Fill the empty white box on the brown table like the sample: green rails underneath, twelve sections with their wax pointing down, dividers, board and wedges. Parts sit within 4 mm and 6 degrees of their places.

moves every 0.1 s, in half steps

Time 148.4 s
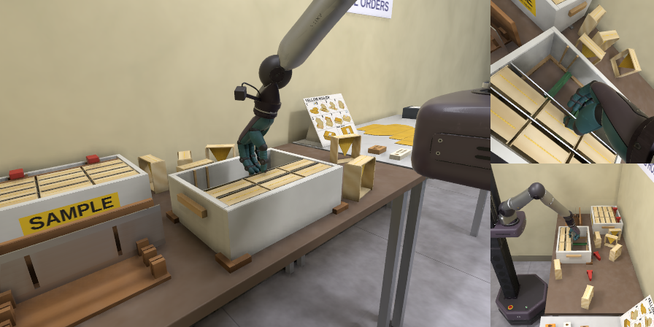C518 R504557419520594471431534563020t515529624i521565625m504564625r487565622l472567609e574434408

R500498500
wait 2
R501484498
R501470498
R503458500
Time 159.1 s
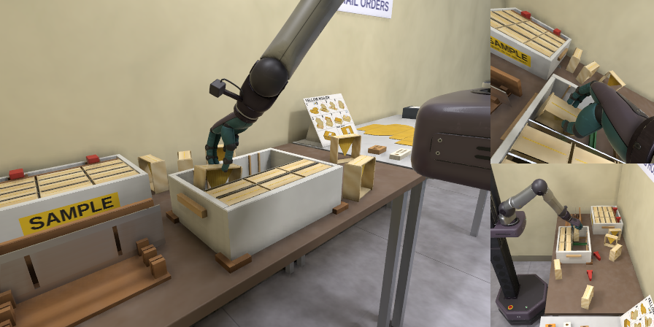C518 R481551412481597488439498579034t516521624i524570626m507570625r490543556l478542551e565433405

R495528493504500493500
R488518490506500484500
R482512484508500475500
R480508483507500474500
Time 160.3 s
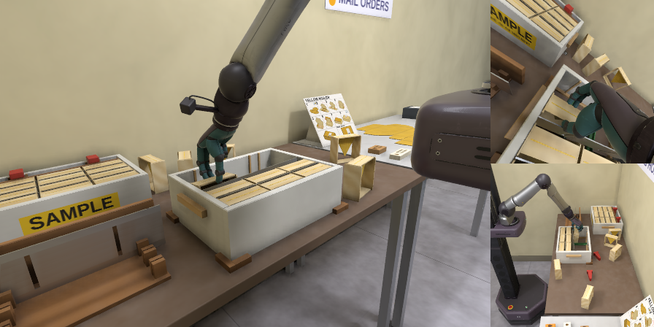C518 R477557409504599488440512579034t516521625i524570626m507570625r490543556l478542551e546431393

hold
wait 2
R503498500t501509498i499495499m500496499
R503496500t500503500i500498500m500499500
Rt500499500i500501500m500501500
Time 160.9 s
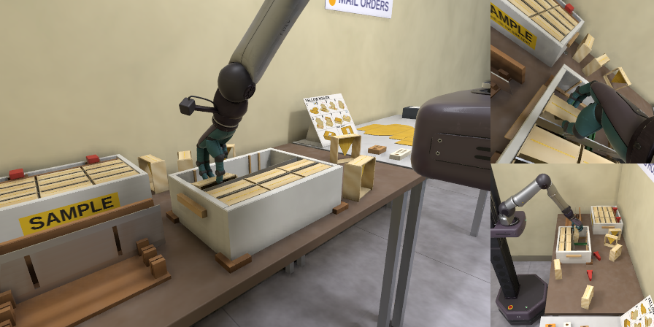C518 R477557409504599488440512579036t515520624i524570626m506571625r490543556l478542551e546431393

Rt500497500i500503500m500503500
Rt500497500i500503500m500503500
hold
hold
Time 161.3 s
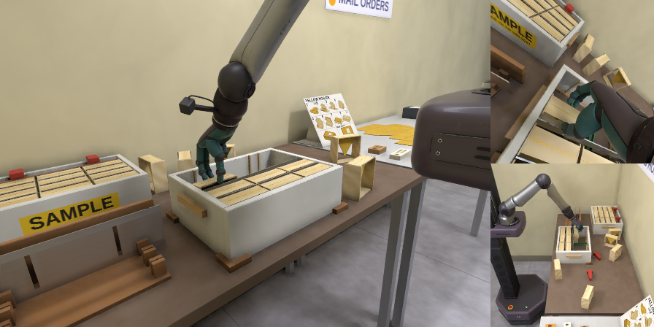C518 R477557409504599488440512579042t515517624i524573626m506574625r490543556l478542551e546431393

Ri500501500m500501500
R511490502t500498500i500505500m500503500r500498504l500499503
R528472508502498501500m500503500
R558462518503496503500m500503500r500498507l501498506
R593462530505494504500t501500500r500500504l500499503
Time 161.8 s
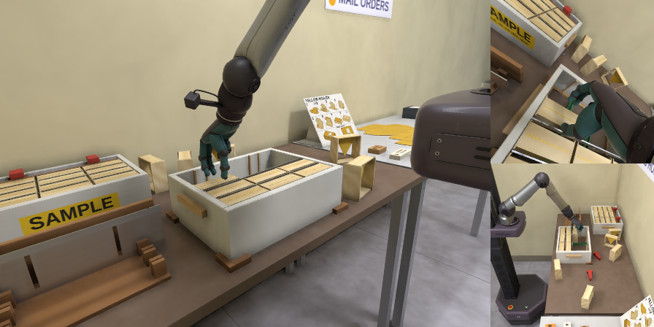C518 R480554410504599489439511578047t515515624i524578626m506577625r490541560l478540554e549427392

R622470539506494502500t500501500r500500504l501498503
R638480545506494502500r500500502l501499503e610468526
R645488546506492502500r500500502
R648494546506492505500r500500502
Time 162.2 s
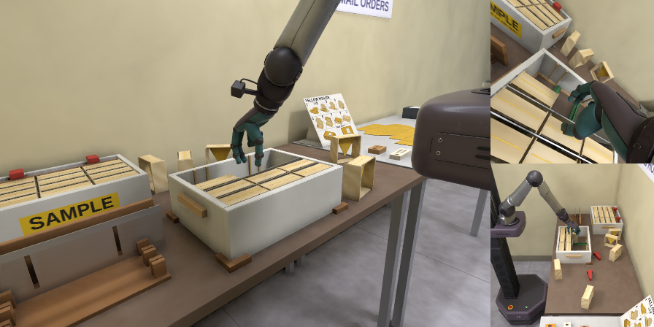C518 R502550418503600493436507576047t515516624i524578626m506578625r490541564l479539558e567421395

R648498546506490505500l500500501
R648500546506490505500r500499501e662512526
R645500546507490504500e664518512
R647498547507492504500e666522498
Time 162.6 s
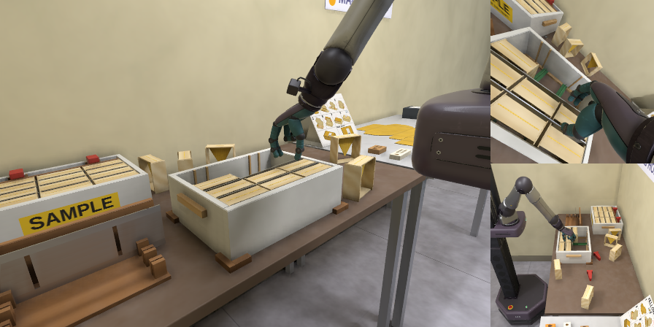C518 R527550426500600497431502572047t515516624i524578626m506578625r490540566l479539559e594422400

R647500547507492504500e663524482
R647500547507494504500e659528468
R647504547505494504500e650532458
R645506549503496503500e638534450
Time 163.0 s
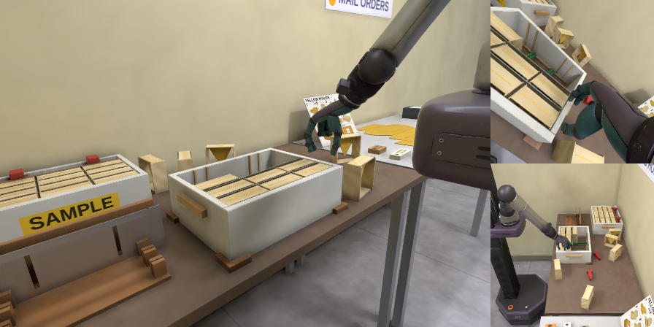C518 R552550434498600501428498569047t515516624i524578626m506578625r490540566l479539559e622427395

R641512545
R631520541502498501500
R606528533
R575536523
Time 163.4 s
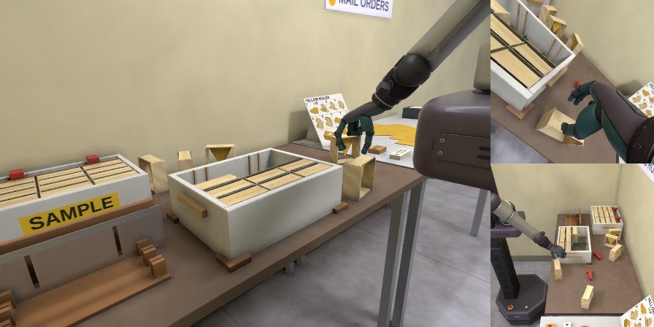C518 R575553442497600502427497568047t515516624i524578626m506578625r490540566l479539559e640434388

R544532514
R519522506
hold
hold
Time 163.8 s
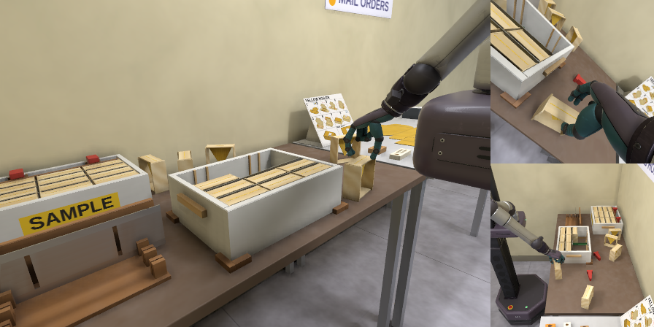C518 R580557444497600502427497568047t515516624i524578626m506578625r490540566l479539559e645439387

hold
R500498497
hold
R498506499501500498500
R497520500
R496526502
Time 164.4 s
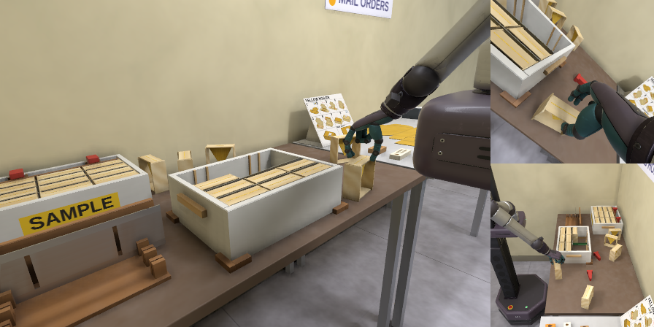C518 R580559444498600502427497568047t515516624i524578626m506578625r490540566l479539559e645440388

R499520502
hold
hold
R500498497
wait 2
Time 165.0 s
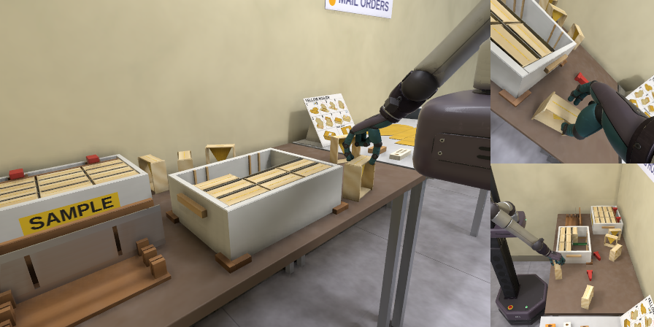C518 R580561444498600502427497568047t515516624i524578626m506578625r490540566l479539559e645442389

hold
hold
R497500497
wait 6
Rt500505500i499494500m500495500
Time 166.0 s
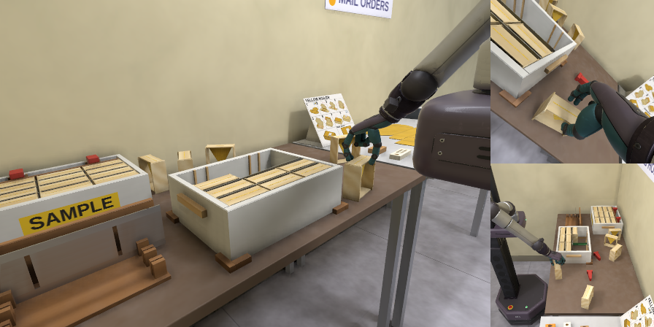C518 R580561444498600502427497568047t515516624i524578626m506578625r490540566l479539559e645442390

hold
Rt500505500i500494500m500495500
Rt500504500i500494500m500495500
Rt500499500i500494500m500495500
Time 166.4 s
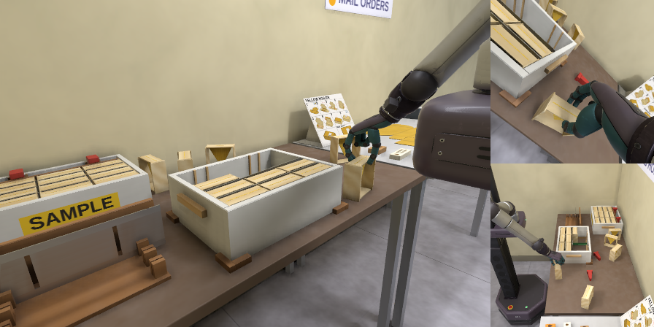C518 R580561444498600502427497568036t515520625i524571626m506572625r490540566l479539559e645442390

Rt500501500i500498500m501500500
Rt501507499i500498499m500499499r500500499
Rt501513498i500497499m500498499r500500497l501501498
Rt501514497i499495498m500495498
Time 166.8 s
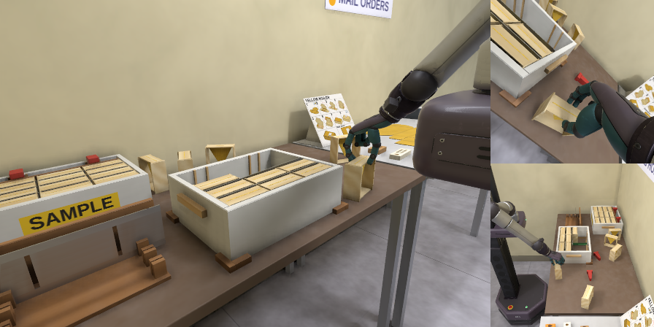C518 R580561444498600502427497568035t515521624i524571626m506572625r490540564l479539558e645442390

Rt501512498r500500497l501500497
Rt501512498i499492499m500493499r500500497l500500498
Rm500494499l500500498
Rr500500497l500500498
hold
Ri499493498r500501497l500501498
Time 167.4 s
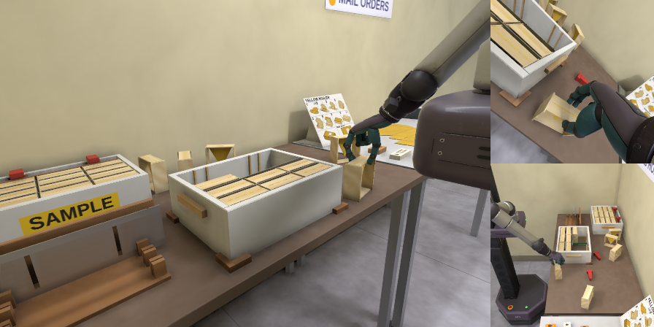C518 R580561444498600502427497568034t515521625i524570626m507571625r490540559l479539554e645442390

hold
R500494497r500501498l500501498
R500470497
R498438499r499501498l500501498
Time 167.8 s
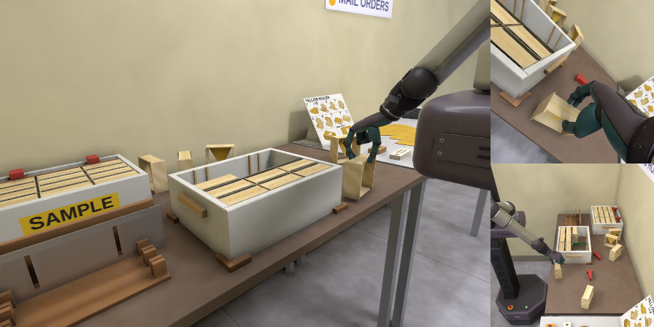C518 R580559444498600502427497568034t515521625i524570626m507571625r490541557l478541552e645441389

R497398497
R491370498
R473358495r500502499
R444362494501502498500
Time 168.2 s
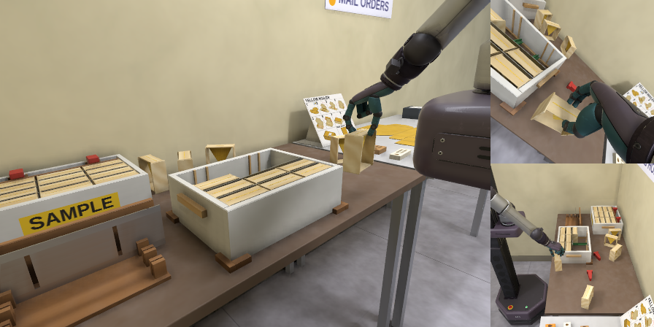C518 R577537444498600503427497568034t515521625i524570626m507571625r490543556l478541551e638424380

R406390493504504495500
R377422489507508492500
R374456489507510492500
R387480490508510491500
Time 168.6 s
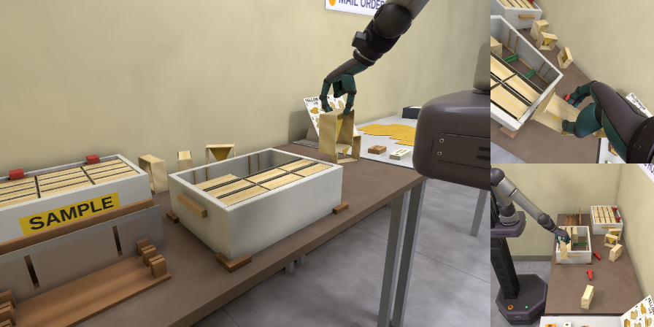C518 R558525443502600506430498572034t515521625i524570626m507571625r490543555l478541551e616408375

R402492492509510492500
R409496493509510492500
R416496493508508494500
R421496493508508494500
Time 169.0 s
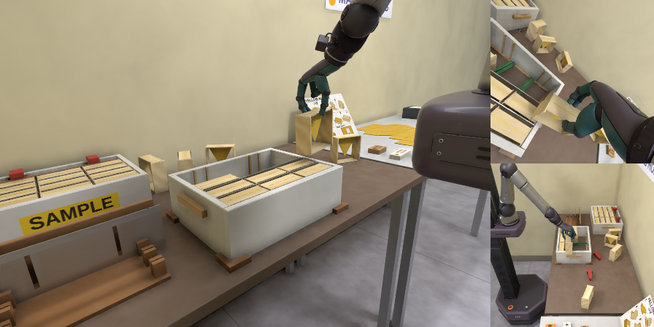C518 R543524442507599510434497575034t515521625i524570626m507571625r490543555l478541551e593404375

R424498493507508492500
R421498493507508492500
R412498492505506494500
R404498491507504495500
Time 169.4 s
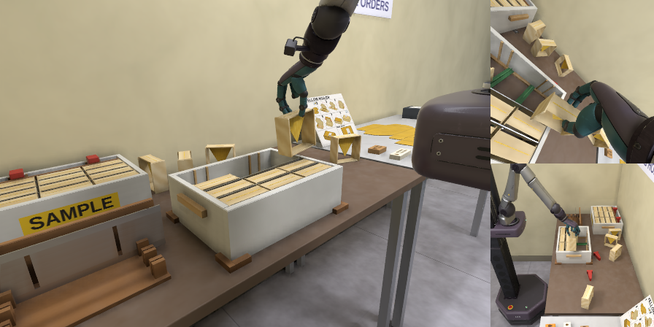C518 R529524442512599512438498578034t515521625i524570626m507571625r490543555l478541551e572403370

R407500491
R417504492
R441504494
R469504497
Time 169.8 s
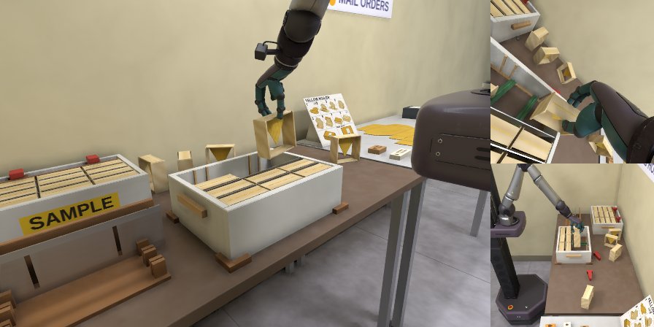C518 R515525441513598514438497578034t515521625i524570625m507571625r490543555l478541551e555406364

hold
hold
hold
hold
hold
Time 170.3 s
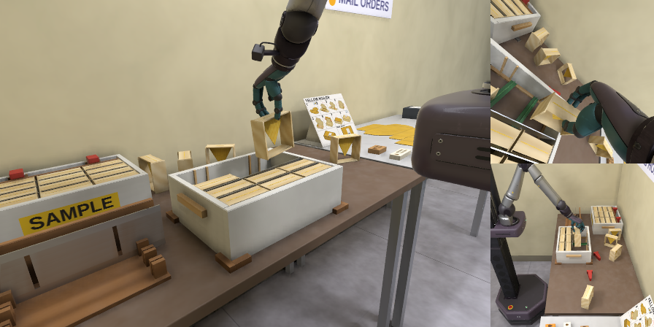C518 R514525441513598514438497578034t515521625i524570625m507571625r490543555l478541551e553407363

hold
R506500500
hold
hold
hold
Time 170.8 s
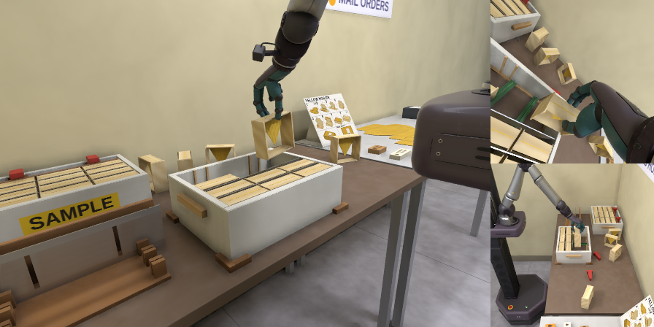C518 R515526441513598514438497578034t515521625i524570625m507571625r490543555l478541551e553407364

R500514500504502495500
R499528502507504492500e460520500
R497540500
R500542500
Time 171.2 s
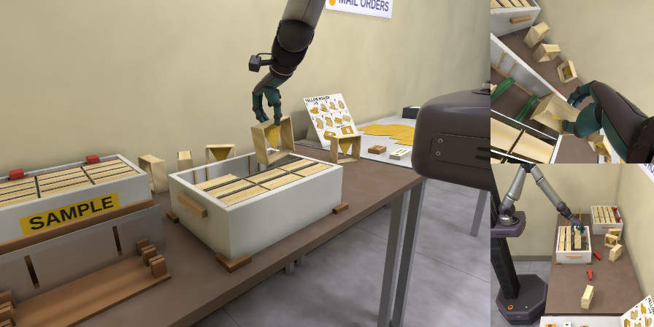C518 R514530441516597516439497579034t515521625i524570625m507571625r490543555l478541551e549409364

R504544501
R504546501
R506560502
R507574504
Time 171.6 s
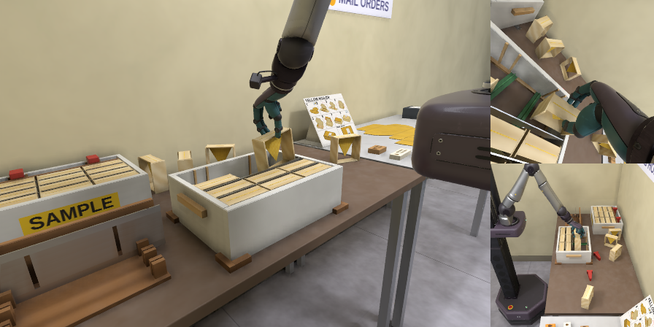C518 R515540442517597517439497579034t515521625i524570625m507571625r490543555l478541551e549413373

R509580505
R507574504
R504560501
R504544498
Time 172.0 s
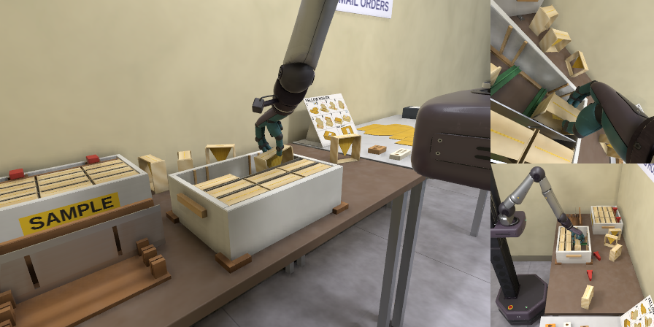C518 R516552442517597516439497579034t515521625i524570625m507571625r490543555l478541551e549421384

R507526501497500503500
R509514505493500505500
R512506508489500506500
R512504508488500508500
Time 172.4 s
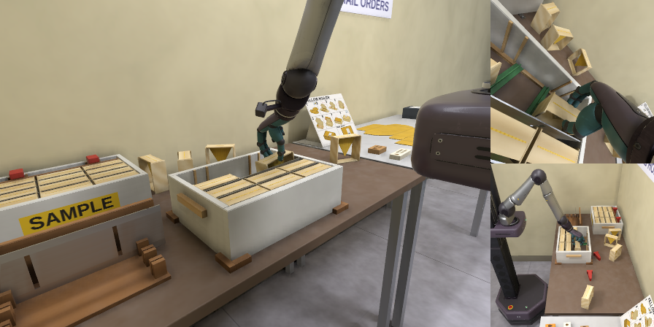C518 R517555443514598513439499579034t515521625i524570625m507571625r490543555l478541551e551423389

R514506512484500510500
R518508513480502511500
R519506509481502507500
R518502500483502504500
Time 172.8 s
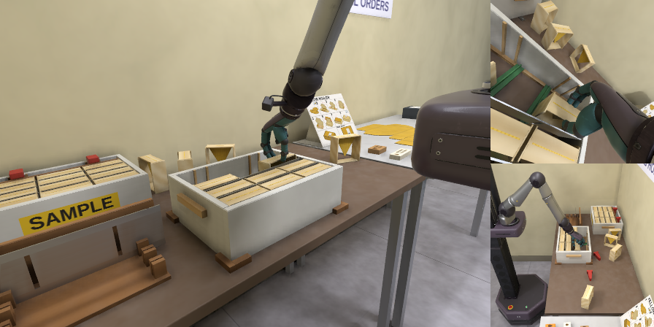C518 R519557444509600502440504580034t515521625i524570625m507571625r490543555l478541551e560424395

R514500496486500498500
R510500495485500495500i500494499m499494498
R508502497490500497500
hold
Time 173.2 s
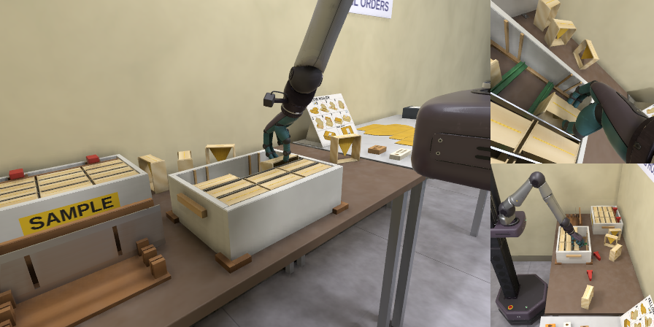C518 R521557444511599494440511579034t515521625i524570626m506571625r490543555l478541551e560424395

R505502497
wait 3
Rt501510498i499496499m500496499
R503496500t500503500i500498500m500499500
Rt500499500i500501500m500501500
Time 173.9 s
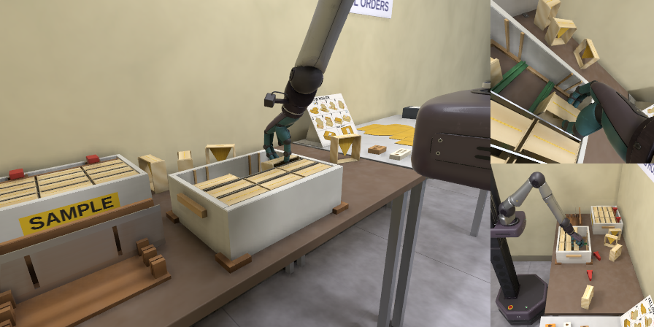C518 R521557443511599494440511579035t515521625i524571626m506571625r490543555l478541551e560424395

Rt500497500i500503500m500503500
Rt500496500i500504500m500504500
Rt500497500
Rt500499500i500503500r500499501l500500501
